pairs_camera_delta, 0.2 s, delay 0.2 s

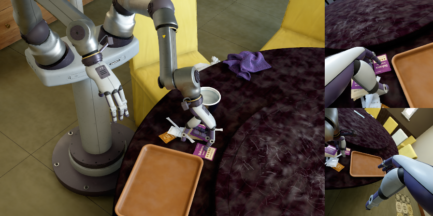R -163 -14 1299, -3 72 69, 63 55 -54, 106, tips 16 -12 136, 28 115 137, 5 116 138, -18 116 134. L 120 124 1461, -33 82 47, -94 -34 -8, 41, tips 17 -8 137, 26 -94 138, 6 -36 99, -11 -30 88. Camera 1128, 3 -72 -69

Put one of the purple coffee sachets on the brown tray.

R: position x=+0 y=+0 z=+0 | L: position x=+30 y=+12 z=-2 rotation rx=-3.1 ry=+7.7 rz=-7.4 grip=+1 thumb thumb_x=+0 thumb_y=+1 thumb_z=+0 index index_x=+0 index_y=+0 index_z=+0 middle middle_x=+0 middle_y=+0 middle_z=+0 ring ring_x=+0 ring_y=+0 ring_z=+0
